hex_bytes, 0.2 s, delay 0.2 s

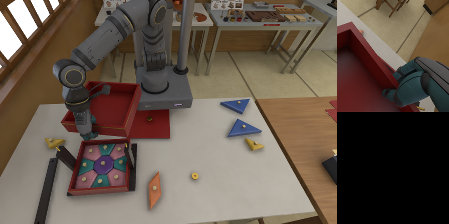R -232 491 317, 1 94 34, -2 34 -94, 4, tips 13 32 103, 17 48 104, 2 48 105. Base. Camera 754, 3 77 64, 100 -4 0

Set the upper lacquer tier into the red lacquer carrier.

7CD8018138017F17E1FFC800800800800800800800800800800800800
